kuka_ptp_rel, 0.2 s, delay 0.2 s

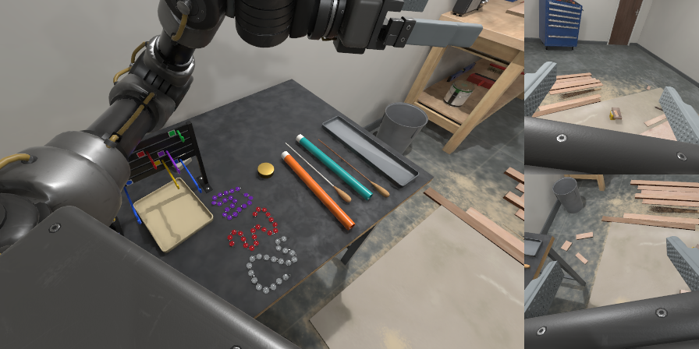R joints 53 123 -8 140 -63 9 -39, 354 -503 502, 82 -13 -56, -11 -99 7, 110. L joints 77 28 -33 126 -61 -20 -69, 515 13 531, 47 -88 -7, -88 -47 4, 110. Torso joints 790. Base. Head 29 51. Camera 120 38 641, 55 30 -78, 48 -88 0

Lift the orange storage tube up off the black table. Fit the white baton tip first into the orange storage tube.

R: PTP_REL {A1 0.23, A2 -0.05, A3 -0.17, A4 0.05, A5 -0.04, A6 -0.04, A7 -0.06}
L: PTP_REL {A1 0.13, A2 0.01, A3 -0.01, A4 0.21, A5 -0.09, A6 -0.08, A7 0.26}
SET_base({forward 36.3, left -1.5, turn_left -5.03})
